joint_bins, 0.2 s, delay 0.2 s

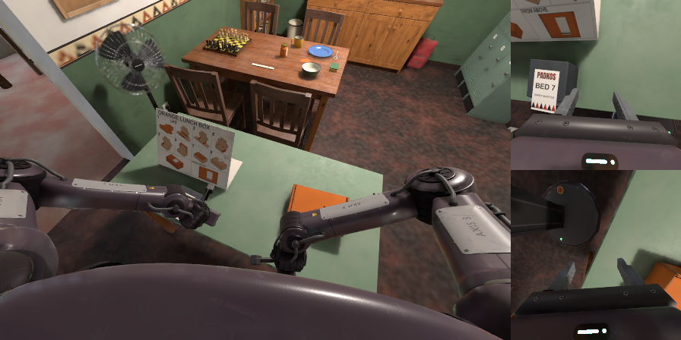R joints 66 20 -121 112 -60 -35 76, 229 -64 126, 0 -1 -100, 98 22 0, 80. L joints 61 57 -114 112 -29 -50 106, 388 232 132, 40 8 -91, -27 -94 -20, 65. Torso joints 931. Base. Camera 125 11 850, 56 7 -83, 13 -99 0

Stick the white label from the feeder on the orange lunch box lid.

128 128 128 128 128 128 128 185 118 138 103 126 214 141 41 61 128 128 128 128
